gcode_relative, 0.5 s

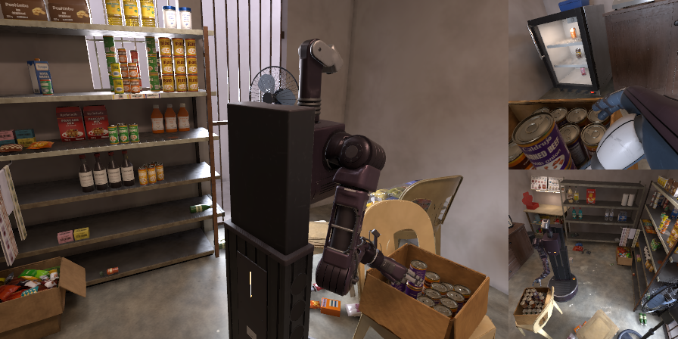R 340 -214 698, 77 -12 -62, -16 -99 0, 81, tips 13 -11 103, 20 89 104, 5 85 106, -8 33 55, -18 33 50. Base. Camera -603 -556 1348, 60 74 -30, 77 -63 -1

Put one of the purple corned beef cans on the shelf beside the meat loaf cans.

G91 G1 X40.1 Y-3.8 Z-11.5 A0.0 B0.0 C0.0 S75.1
M100 (thumb) 0.0 9.5 2.7
M100 (index) 0.6 -7.4 1.8
M100 (middle) -0.4 -7.0 -0.4
